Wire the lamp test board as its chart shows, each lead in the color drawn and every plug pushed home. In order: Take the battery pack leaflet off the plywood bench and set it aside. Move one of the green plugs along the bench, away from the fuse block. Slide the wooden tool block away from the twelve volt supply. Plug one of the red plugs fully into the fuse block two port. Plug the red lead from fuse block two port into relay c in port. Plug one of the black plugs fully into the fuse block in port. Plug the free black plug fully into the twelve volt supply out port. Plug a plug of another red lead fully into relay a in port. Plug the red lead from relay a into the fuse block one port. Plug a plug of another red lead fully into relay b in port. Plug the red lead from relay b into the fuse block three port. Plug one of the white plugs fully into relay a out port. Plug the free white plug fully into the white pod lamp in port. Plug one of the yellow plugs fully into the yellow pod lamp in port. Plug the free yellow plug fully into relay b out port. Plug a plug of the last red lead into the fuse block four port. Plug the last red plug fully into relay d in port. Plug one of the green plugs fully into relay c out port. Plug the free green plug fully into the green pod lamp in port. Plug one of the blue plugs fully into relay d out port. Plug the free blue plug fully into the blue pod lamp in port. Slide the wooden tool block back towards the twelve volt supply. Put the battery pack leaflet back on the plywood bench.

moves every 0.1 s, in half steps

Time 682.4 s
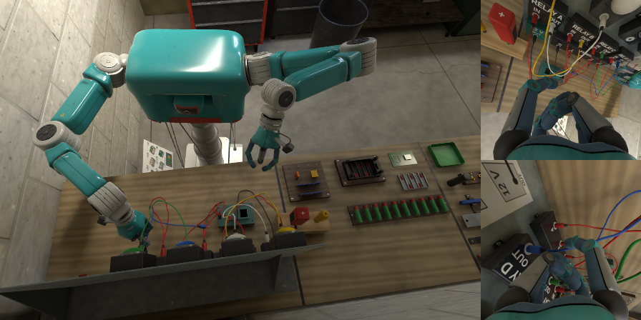C566 R427707272519592466578507562000t500522580i516500623m500492598r484500623e364667339 L516668319482580443476440424000t500478580i515500623m500507598r485500623e587631388

hold
hold
hold
R501498501501504501500
R501498501506510503500
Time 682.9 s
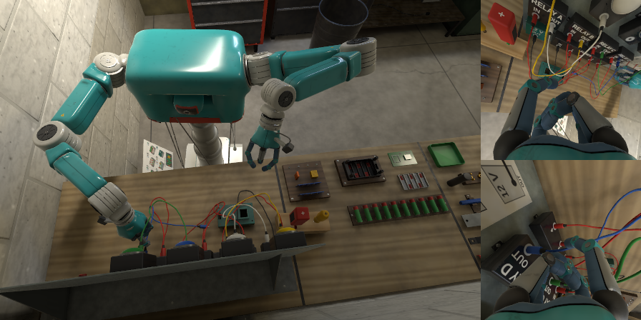C566 R427707273518593467579507561000t500522580i516500623m500493598r483500623e364667339 L516668319482580443476440424000t500478580i515500623m500508598r485500623e587631388

R503498500507512501500
R503500500507512501500
R501500501507510501500
R501500501506510500500
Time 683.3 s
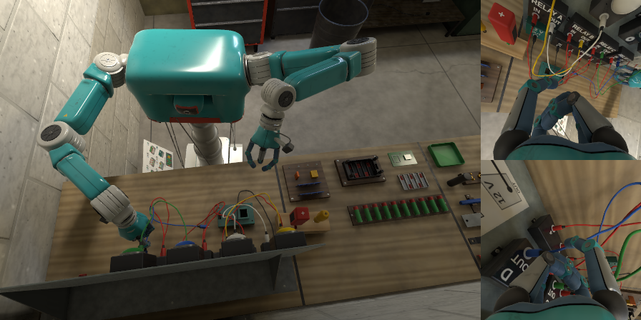C566 R427707272514595471584504554000t500522580i516500623m500492598r483500623e368666338 L516668319482580443476440424000t500478580i515500623m500508598r485500623e587631388

R501500501506510500500
R501498501507512501500
R503498500506512503500
R503500500506512503500
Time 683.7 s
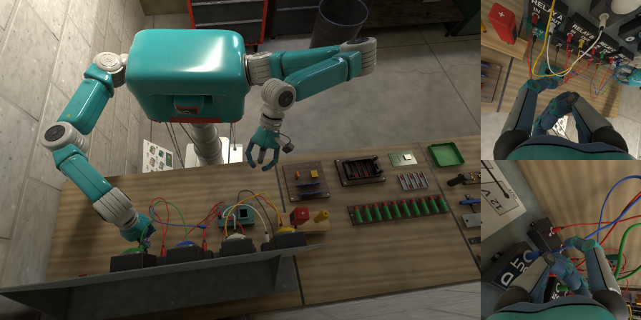C566 R428708272511596474588503547000t500522580i516500623m500493598r483500623e371666338 L516668319482580443476440424000t500478580i515500623m500507598r485500623e587631388

R501500501507510501500
R501500501507510501500
R501500501507512501500
R501500501507512501500
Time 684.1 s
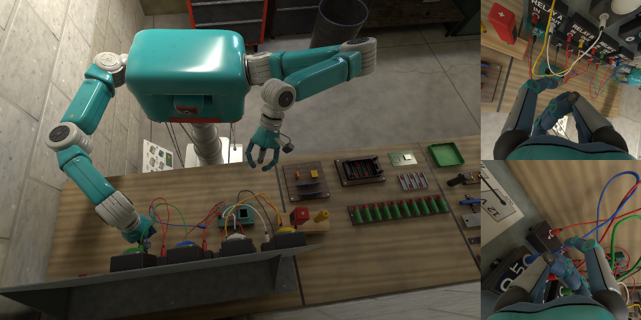C566 R428708272508597479592501540000t500522580i516500623m500492598r483500623e375665337 L516668319482580443476440424000t500478580i515500623m500508597r485500623e587631388

R501498501506510500500
R501498501506510500500
R501500501507510501500
R503500500507512501500
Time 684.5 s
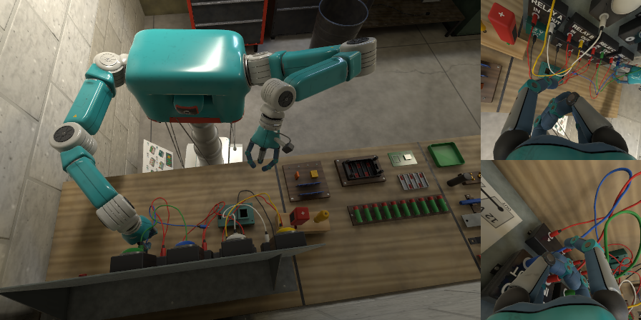C566 R428709272506598483595500533000t500522580i516500623m500493598r483500623e378665337 L516668319482580443476440424000t500478580i515500623m500507598r485500623e587631388

R503500500506512503500
R501498501506510503500
R501498501506510500500
R501498501506512500500
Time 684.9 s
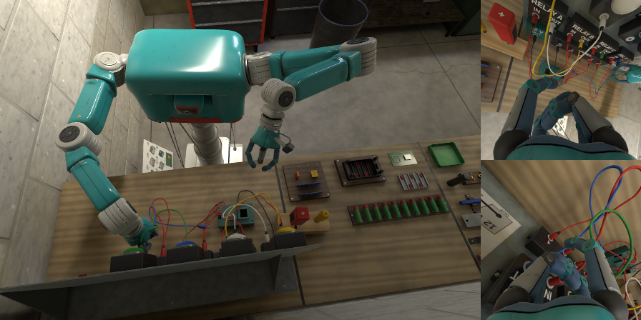C566 R429709272504599487597499525000t500522580i516500623m500493598r483500623e382665336 L516668319482580443476440424000t500478580i515500623m500508598r485500623e587631388

R503498500507512501500
R503500500507510501500
R501500501507510501500
R501500501507512501500
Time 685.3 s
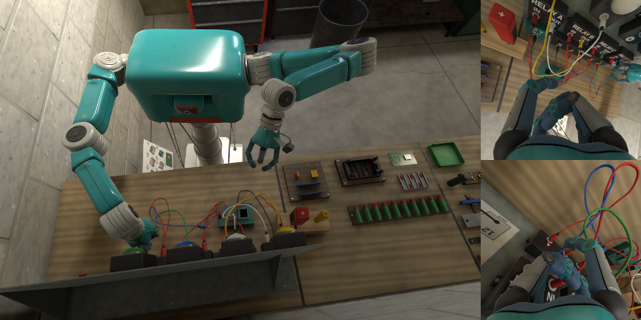C566 R429709272502600492599499517000t500522580i516500623m500492598r484500623e387664336 L516668319482580443476440424000t500478580i515500623m500508598r485500623e587631388

R500500500507512501500r499500501
R500500500506510503500r498500501
R500500500507512501500r497500502
R501502499507512501500r496500502
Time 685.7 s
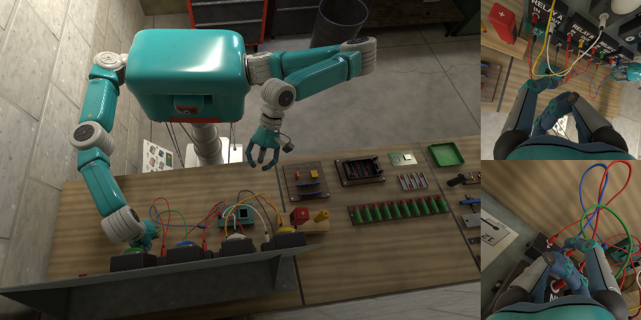C566 R430709273501600496600499509000t500522580i516500623m500493598r484500623e393664337 L516668319482580443476440424000t500478580i515500623m500507598r485500623e587631388

R500502497507510501500r495500501
R499504499507508501500r494500501
R499504499504506501500r492500501
R497504500504504501500r490500501
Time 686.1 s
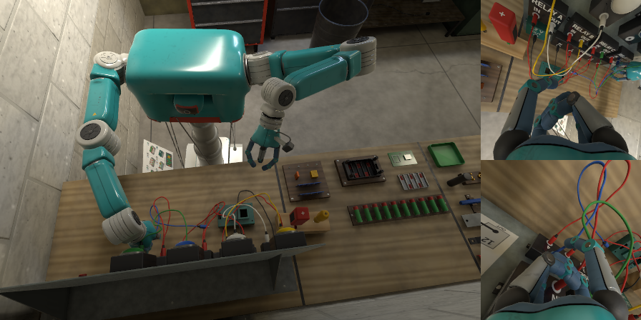C566 R430709272501600498600499504000t500522580i516500623m500492598r485500622e397664337 L516668319482580442476440424000t500478580i515500623m500508597r485500623e587631388

Rr489500501
Rr487500503
Ri491500500r493500503
Ri488500497r509500500
Ri487500496r509500500
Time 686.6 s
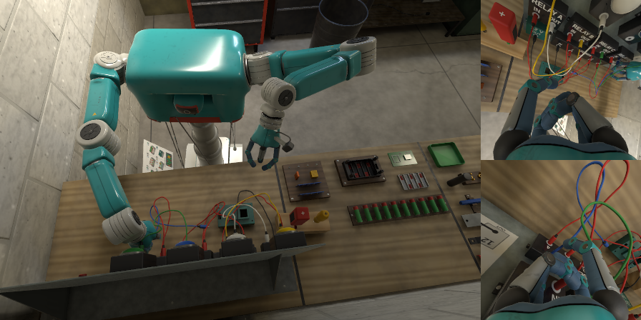C566 R430709272501600498600499504000t500522580i511500624m500493598r485500622e397664337 L516668319482580442476440424000t500478580i515500623m500507598r485500623e587631388

Rr509500500
Rr510500498
R497502503r508500497
Rr506500497
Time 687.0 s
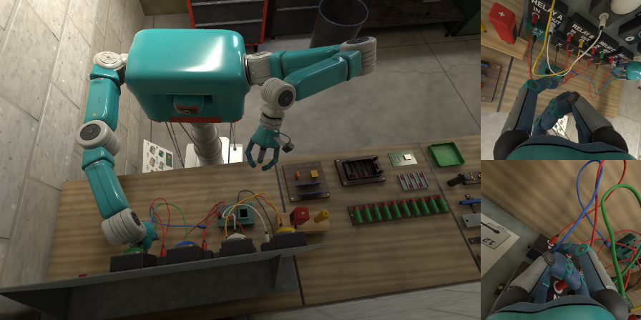C566 R430710272501600498600499504000t500522580i504500621m500493598r494500622e397664337 L516668319482580442476440424000t500478580i515500623m500508598r485500623e587631388

Rr504500497
hold
hold
hold
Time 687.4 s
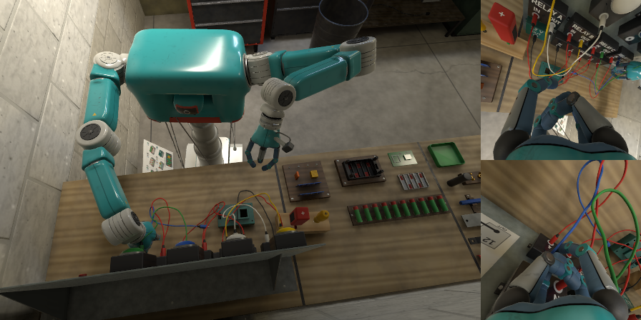C566 R430710272501600497600499504000t500522580i505500621m500492598r494500622e397664337 L516668319482580442476440424000t500478580i515500623m500507598r485500623e587631388

hold
hold
hold
hold
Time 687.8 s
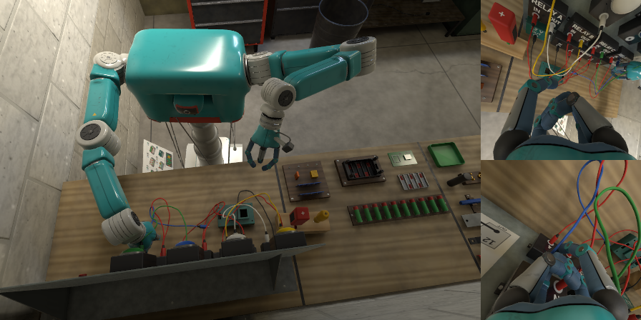C566 R430710272501600497600499504000t500522580i505500621m500493598r494500622e397664337 L516668319482580442476440424000t500478580i515500623m500507598r485500623e587631388

hold
R497502506
R493498513
R489492523
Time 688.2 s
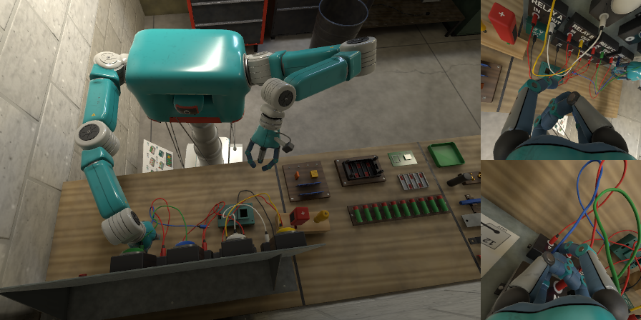C566 R430710272501600497600499504000t500522580i505500621m500492598r494500622e395664337 L516668319482580443476440424000t500478580i515500623m500508597r485500623e587631388

R486488528504498501500
R485482530501496501500r504500498
R489484523497492503500
R493486513494488503500
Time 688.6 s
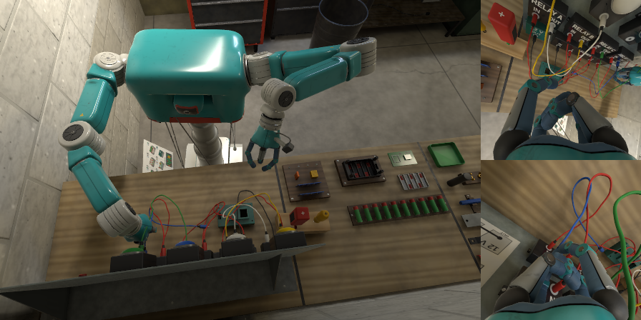C566 R427707277499600498600501507000t500522580i505500621m500493598r494500622e385663337 L516668319482580443476440424000t500478580i515500623m500507598r485500623e587631388

R494488506494486503500
R494488506494486503500
R496488507493486501500
R494488506493486501500
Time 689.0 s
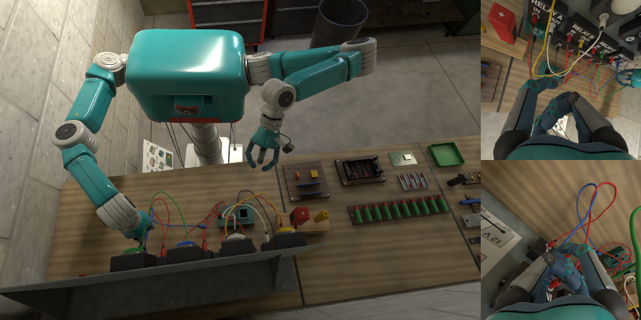C566 R426705278498600493599503517000t500522580i505500621m500493598r494500622e381662337 L516668319482580443476440424000t500478580i515500623m500508598r485500623e587631388

R494488506494486503500
R496488504493486504500
R497488506493486504500
R494488506493486501500
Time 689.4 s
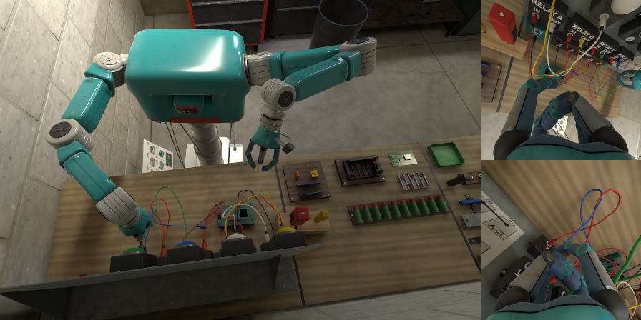C566 R425704279496599489596507526000t500522580i505500621m500492598r494500622e377661337 L516668319482580443476440424000t500478580i515500623m500508598r485500623e587631388

R494488506493486501500
R494488506494486503500
R496490504493486501500
R497492503492484500500
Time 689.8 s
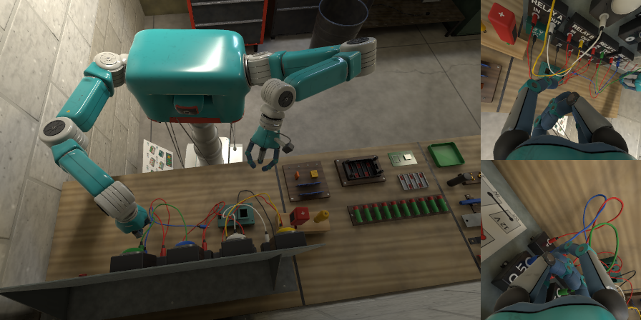C566 R424701280496598483593510536000t500522580i505500621m500493598r494500622e373660338 L516668319482580443476440424000t500478580i515500623m500507598r485500623e587631388

R496494501492484500500
R497496500491484497500
R499498501491484497500
R499498501491484497500
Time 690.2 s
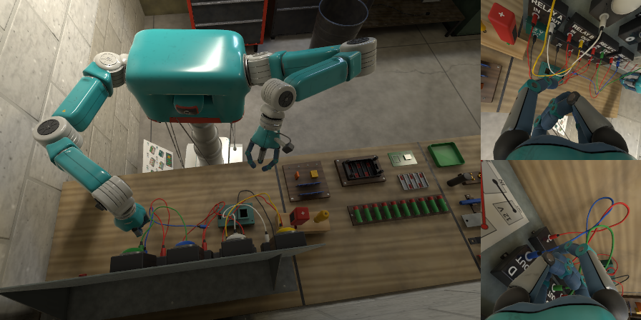C566 R423701279499597477588511545000t500522580i505500621m500492598r494500622e369660339 L516668319482580443476440424000t500478580i515500623m500508597r485500623e587631388

R499498501491482497500
R497498500491484497500
R497498500491484497500
R497498500491484497500
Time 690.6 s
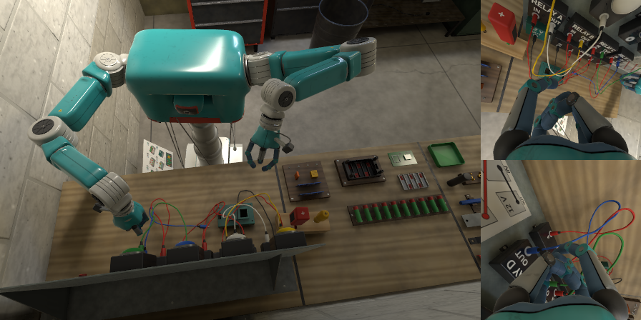C566 R423701279505595470582513556000t500522580i505500621m500493598r494500622e364661340 L516668319482580443476440424000t500478580i515500623m500507598r485500623e587631388

hold
hold
R501496501
hold
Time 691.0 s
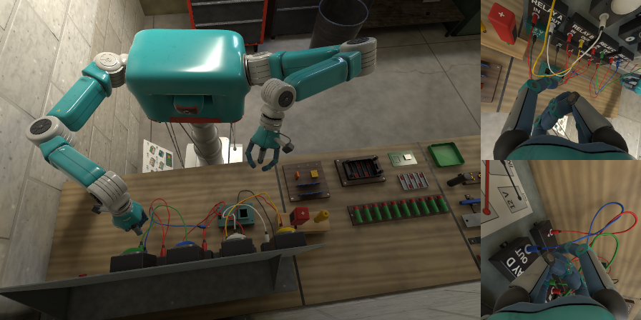C566 R423701279507595468579514559000t500522580i505500621m500493598r494500622e363662340 L516668319482580443476440424000t500478580i515500623m500508598r485500623e587631388

R500496503499498499500
R499496501496494499500
R497498500493488499500
R497498500491484497500
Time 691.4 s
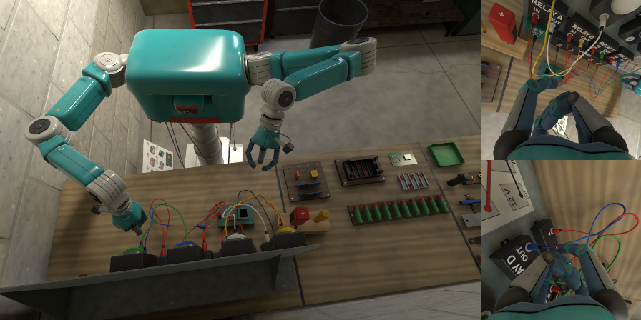C566 R423701278509594466577515562000t500522580i505500621m500492598r494500622e361662341 L516668319482580443476440424000t500478580i515500623m500507598r485500623e587631388

R499498501491484497500
R499498501491484497500
R499498499491484497500
R499498499491484497500
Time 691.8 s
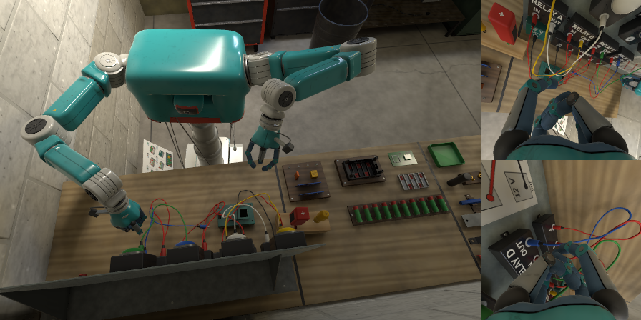C566 R422701278515591462569518570000t500522580i505500621m500493598r494500622e357664342 L516668319482580443476440424000t500478580i515500623m500507598r485500623e587631388

R497498500491484497500
R497498500491484497500
R497496500491484497500
R497496500491482497500
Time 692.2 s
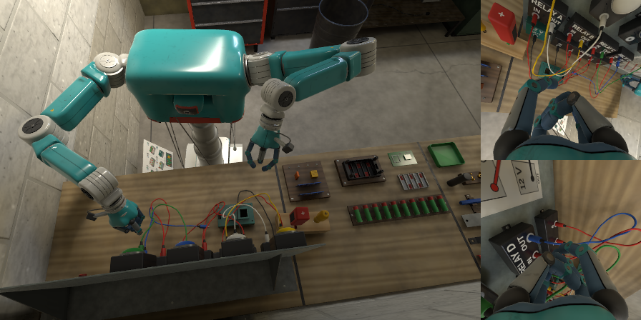C566 R422701277522588458560521577000t500522580i505500621m500492598r494500622e353665343 L516668319482580443476440424000t500478580i515500623m500508597r485500623e587631388

R497498500491484497500
R499498501491484497500
R499498501491484497500
R497498500491484497500
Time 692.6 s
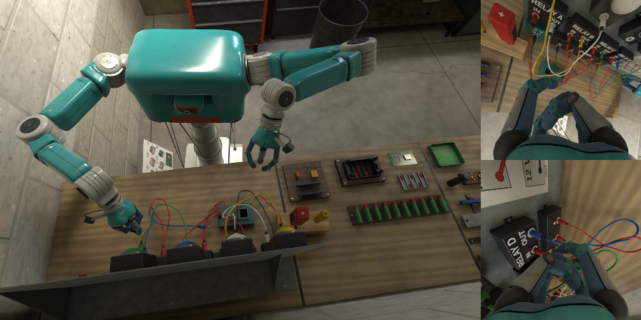C566 R422701277529585456551525582000t500522580i505500621m500493598r494500622e350667345 L516668319482580443476440424000t500478580i515500623m500507598r485500623e587631388

R499498499490484496500
R499498499490484496500
R497498500491484497500
R499498499493484496500
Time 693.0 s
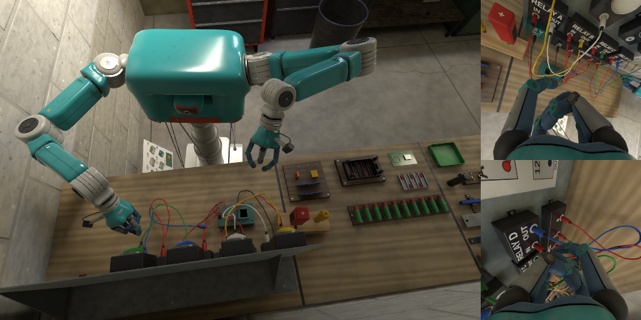C566 R421701276536581454542530586000t500522580i505500621m500493598r494500622e347669347 L516668319482580443476440424000t500478580i515500623m500508598r485500623e587631388

R499498499493484496500
R501502496493484496500
R504504493493484496500
R506506491494486494500
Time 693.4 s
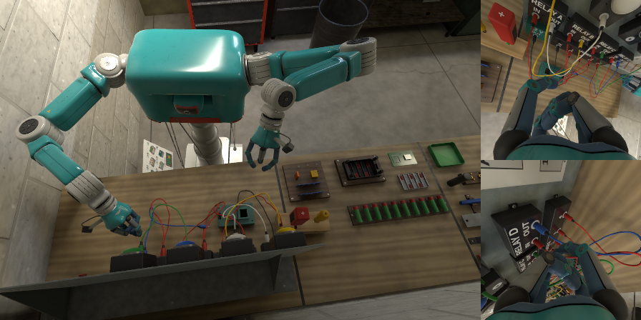C566 R422702275544577455532533589000t500522580i505500621m500492598r494500622e345672347 L516668319482580443476440424000t500478580i515500623m500507598r485500623e587631388

R506504491494486494500
R506504491497488494500
R506504494497490494500
R504502499497494497500
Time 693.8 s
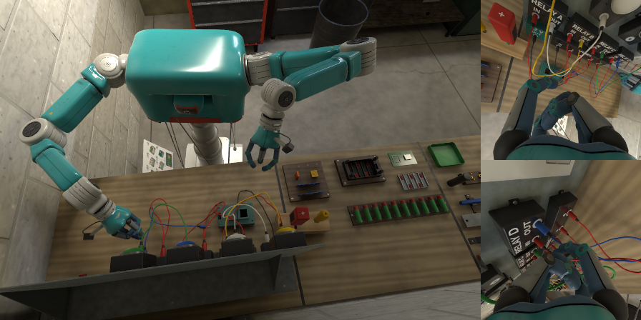C566 R423703273552574457526535590000t500522580i505500621m500493598r494500622e345675347 L516668319482580443476440424000t500478580i515500623m500507598r485500623e587631388

hold
hold
hold
Ri507500502m500492495r493500501
Ri510500502m500491489r491500501
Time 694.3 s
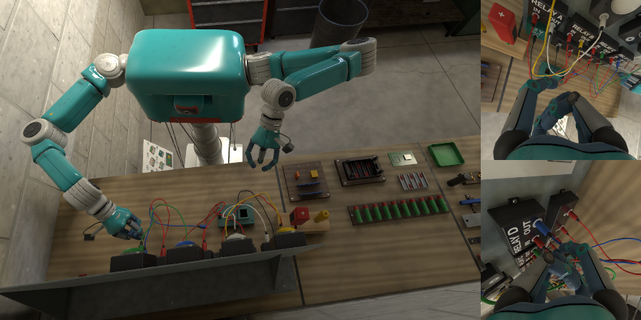C566 R423704273552574457525535590000t500522580i507500622m500493599r492500622e345676347 L516668319482580443476440424000t500478580i515500623m500508598r485500623e587631388

hold
hold
hold
hold
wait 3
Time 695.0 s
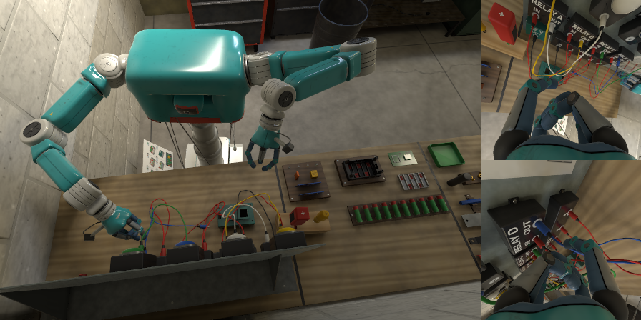C566 R423704273552574457525535590000t500522580i515500623m500493598r485500623e345676347 L516668319482580443476440424000t500478580i515500623m500508598r485500623e587631388

R507506501
R516516501499498499500
R520522503
R518522501497500500500
